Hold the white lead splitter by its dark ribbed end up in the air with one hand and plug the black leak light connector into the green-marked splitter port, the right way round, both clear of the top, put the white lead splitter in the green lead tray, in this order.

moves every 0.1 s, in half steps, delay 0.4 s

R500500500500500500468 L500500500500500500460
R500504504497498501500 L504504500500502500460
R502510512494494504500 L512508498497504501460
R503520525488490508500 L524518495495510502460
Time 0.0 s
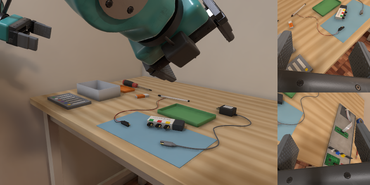C516 R524512338562540568572436473094 L429509421594532508498530405094

R504530538482484512500 L534526490492516503468
R505536547479478515500 L543534489492518503500
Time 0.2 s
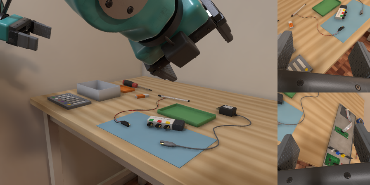C516 R524512338562540568572436473086 L429509421594532508497530405088

R504540549476476516500 L548536487490520504500
R505540552476474516500 L551538486490522504500
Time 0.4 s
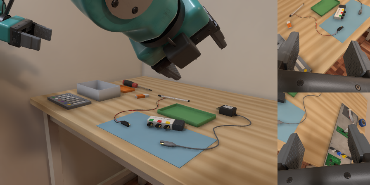C516 R524513339560542568573436476072 L430510421594533506496530405074

R503538551478474517500 L550540488491522505500
R504540549478474517500 L552542489493522506500
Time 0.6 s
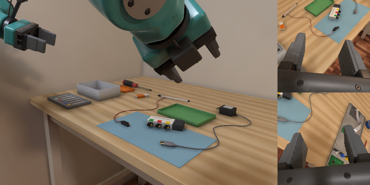C516 R525517344552551568578439487062 L435514419594534498488526404052

R504540549480472518500 L553542487493522506500
R504538549481472516500 L553540487493520508500
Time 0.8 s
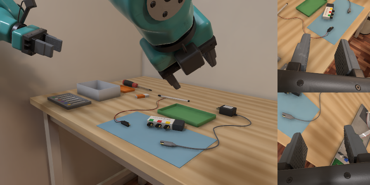C516 R525521350542560568582443499062 L440518418593536490481522404042

R503536551482472517500 L553540487494520509500
R503536551484470517500 L553542487495520507500
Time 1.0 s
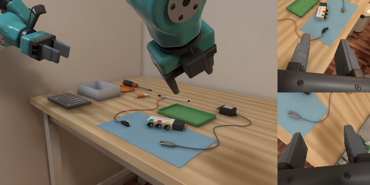C516 R526526355531568566585449512062 L446522417591537481472519406042

R505538552486470518500 L553542487495518507500
R504538549486470518500 L550540488497518507500
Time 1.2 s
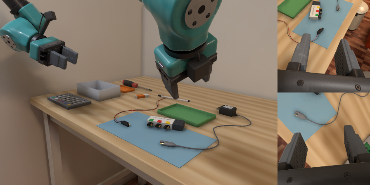C516 R527530361520575563586456525062 L452527415588538472464516408042

R504538549486468518500 L551542491499518508500
R503538551489468517500 L554544490499518508500
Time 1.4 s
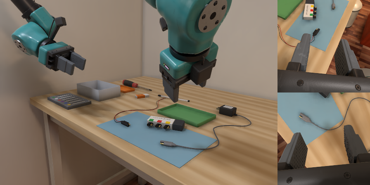C516 R527534366508580560586464537062 L457531414584540465457513411042

R503538551491468518500 L555542488499516508500
R503536551492468519500 L552540489501516509500
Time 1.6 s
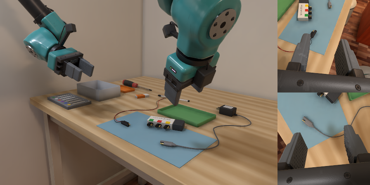C516 R527538372496583556583472548062 L463536412581542458451510414042

R505536552493468517500 L550542488501516509500
R505538552495466517500 L552544489503516510500
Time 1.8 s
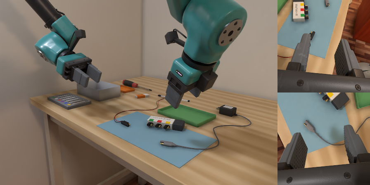C516 R528542377484585550578480559062 L469541411576544453444508417042

R505538552498466516500 L551542491503514510500
R507540552500466517500 L551542491503512510500
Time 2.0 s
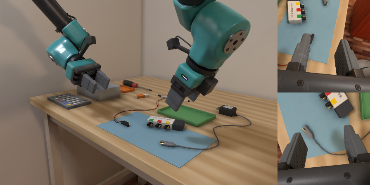C516 R528546383472585545571487569062 L474545410572546448439505421042

R505536552500468515500 L549540490503512508500
R505530541502474512500 L540532492504510506500
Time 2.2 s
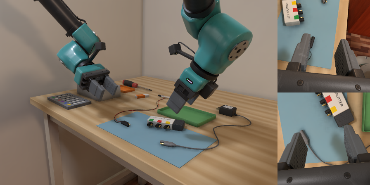C516 R529550388462584538563493577062 L480550408567549443434503425042

R501522529501482507500 L526522493504506506500
R501512513501490503500 L514512497
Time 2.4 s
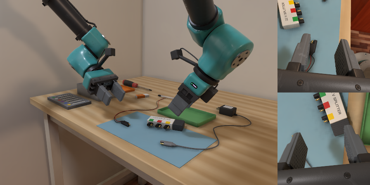C516 R530554394452582532552497585062 L486555407562552441430502429042

hold
hold
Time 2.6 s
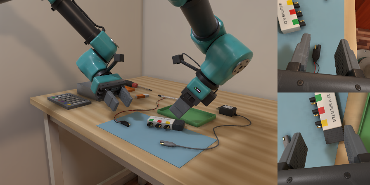C516 R530557398446579527545500589062 L490558407558553439427501431042

R500502500502502501489 L498500499500502500488
R498508504 L498508499
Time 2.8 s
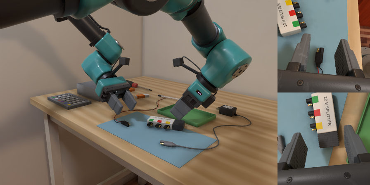C516 R530560402441577523537500593062 L493561406555556438425500433042

R496516505 L497516501
R494526504499500502500 L494528504
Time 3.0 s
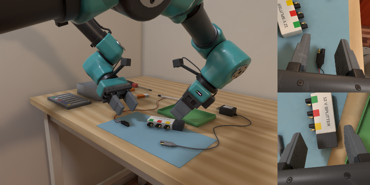C516 R531560402441577523536500593062 L494561406555556438426500433042

R495532502 L494536504
R497534503 L497536503
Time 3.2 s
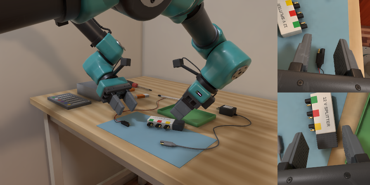C516 R531561402441577524537500593052 L493561406555556438425500434034

R499526502 L497526501
R500518500 L497516501
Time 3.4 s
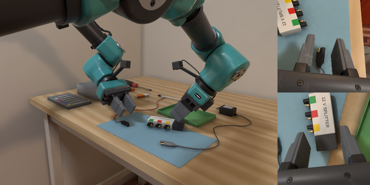C516 R530563403441577524537500593051 L493563406555556438425500434030

R500508500 L499508502
R500504500
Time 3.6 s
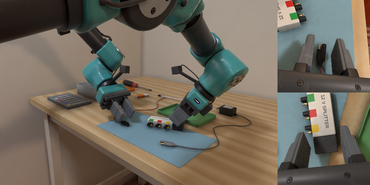C516 R529566403440577524537500593051 L492568406555556438425500434030

hold
R500500500500500500460 L500502500500500500469
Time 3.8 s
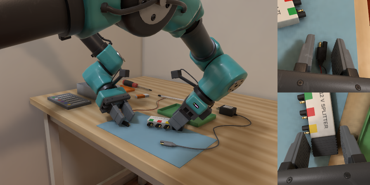C516 R529569403440577524537500593051 L492570406555556438425500434030

R499500502500500500460
R499500502500500500460 L502502501
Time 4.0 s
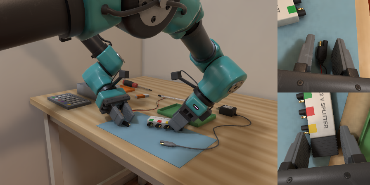C516 R529570403440577524537500593051 L492570407555556438425500434031

R500500500500500500490
R500500500500500500490
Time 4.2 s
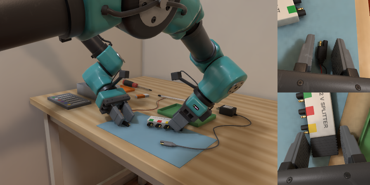C516 R529570403440577524537500593050 L492570407555556438425500434030

R500500500500500500490
hold
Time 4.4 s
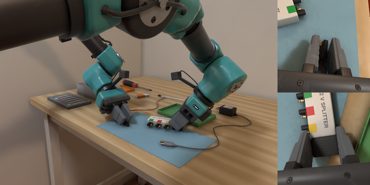C516 R529570403440577524537500593040 L492570407555556438425500434016

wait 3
R500492500 L501494498
R500484500500502500500 L503486499
R501472498502506501500 L504474500503496503500
R502464496504510502500 L509468499504490506500
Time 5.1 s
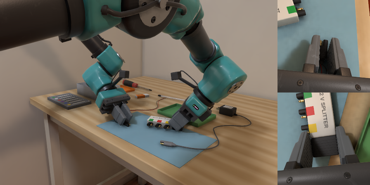C516 R529570403440577524537500593039 L492570407555556438425500434016

R503460493505518504500 L514470497509480510500
R505464489504524506500 L519478497511474511500
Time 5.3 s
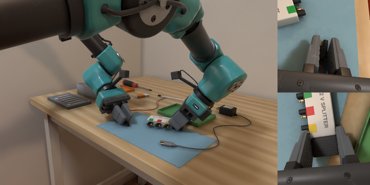C516 R529569403440577524537500593039 L492570406555556438425500434016

R505470487506528507500 L521482496513470512500
R505474489506530507500 L522482498513468512500
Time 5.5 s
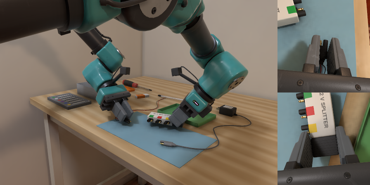C516 R529566403441576526540499592039 L493567406555557440426500432016

R507478488506532507500 L523482496513466510500
R507482488503532508500 L522482498512466507500
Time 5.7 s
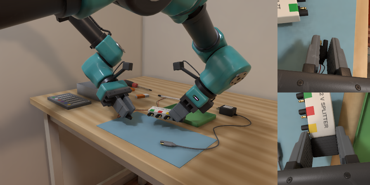C516 R530561402442575532547499588039 L495564406558562446432499426016

R505482487503532508500 L522480498511466505500
R505484489503532508500 L522480498509466504500
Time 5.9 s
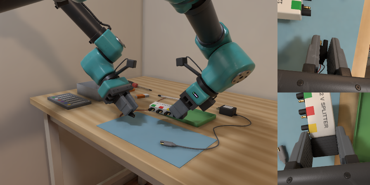C516 R530558401444573540556498583039 L497562406560566456441500419016

R507488488501532507500 L523480496510464502500
R507492488501530509500 L523480496511466500500
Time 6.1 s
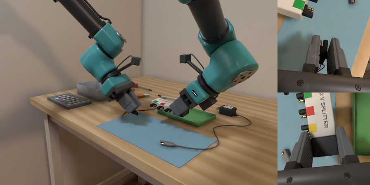C516 R531556399447571548566498575039 L499560406563570467452502412016

R505496489501524507500 L519484497508472497500
R503498493500518504500 L513490499506478496500
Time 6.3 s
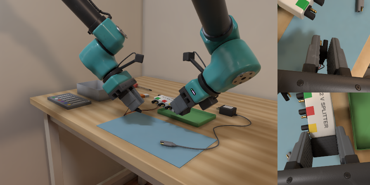C516 R531555399450569553572499569039 L501558406565572475460504408016

R503498493500516504500 L508492501505480498500
R506498491500518504500 L514488497506480496500
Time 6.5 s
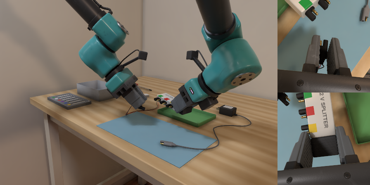C516 R532554397455567559580501560039 L504556405567573486473507404016

R506502490500524506500 L520482498506476491500
R505504489499528508500 L523480496507470488500
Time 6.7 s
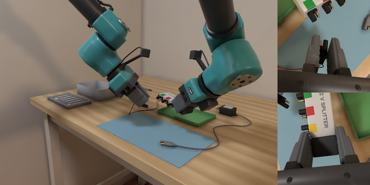C516 R532553396460566564586503550039 L506554405569573498486511402016

R505504489499526508500 L527476498508470486500
R504504491500522506500 L526484500506474490500
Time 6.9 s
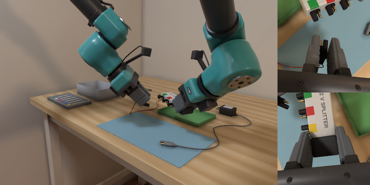C516 R533553395462565566588504547039 L507554405569572503491513401016

R502504494500514504500 L527492502505484493500
R502502496499508502500 L528498505503492497500
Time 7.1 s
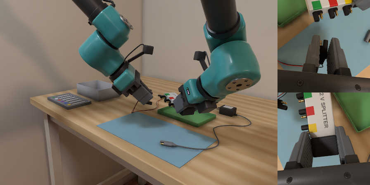C516 R534553394468564570593507536039 L509551405570570512502515401016

R501500498499502502500 L524500505
L516500504
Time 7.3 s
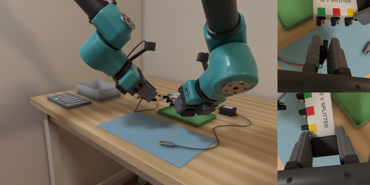C516 R534554393472564572595510529039 L512549404572567520512517402016

hold
L502500501
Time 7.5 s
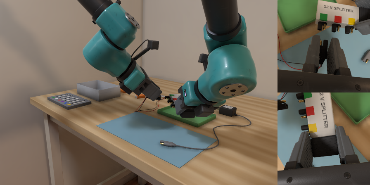C516 R534554392475563573597511523039 L515548405572564527519519404016

hold
hold
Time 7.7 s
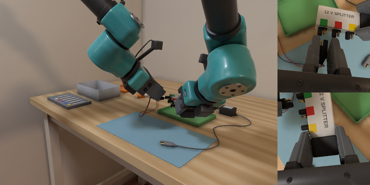C516 R534554392475563573597512522039 L518549405571564527520519404016

L501500503498500499500
L502500505497498501500
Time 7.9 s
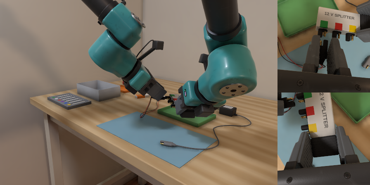C516 R534554392475563573597512522039 L518549405572564527520519404016

L504502506
L507502503
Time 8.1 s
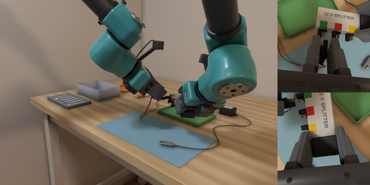C516 R534554392475563573597512522039 L518549405572564527520519404016

R502500501 L509502504
R502500501500498500500 L510502502
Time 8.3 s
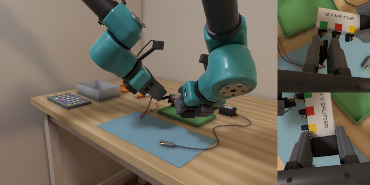C516 R534554392475563573597512522039 L518549406572564527520518404016

R504500502500494500500 L514502503501500498500
R503500503502492501500 L518502503
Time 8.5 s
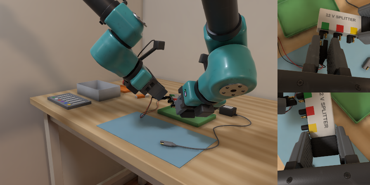C516 R534554392475563573597512522039 L519549406571565527521518404016

R500500504502488501500 L520502504
R498500504504486502500 L520502504500502496500
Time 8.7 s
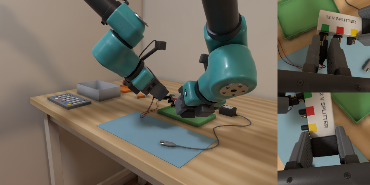C516 R534554392475563573597512522039 L520549407571565527521518404016

R496500505504484502500 L521500506
R494500504504484502500 L522500505
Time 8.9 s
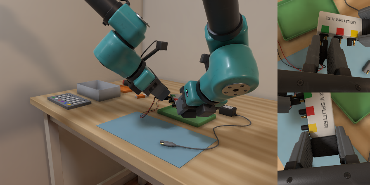C516 R535554392475564573597512523039 L521549407571565528521518404016

R490500503503486499500 L519500506500500500500
L518500503
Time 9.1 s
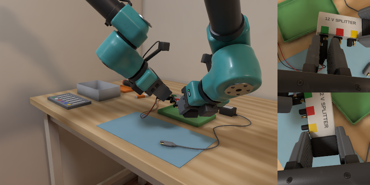C516 R536554393473564572596511525039 L522550407571565528521518404016

R487500501500486506500 L516500504500502494500
R487504501499484513500 L514500503503504486500
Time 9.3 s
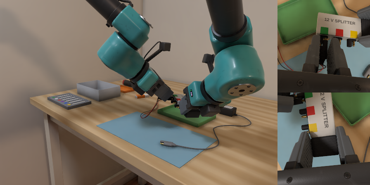C516 R537554393472563572596511527040 L523550408572564527521518404016

R487502501501486509500 L512502503502502490500
R487500499503490497500 L514500502499500502500
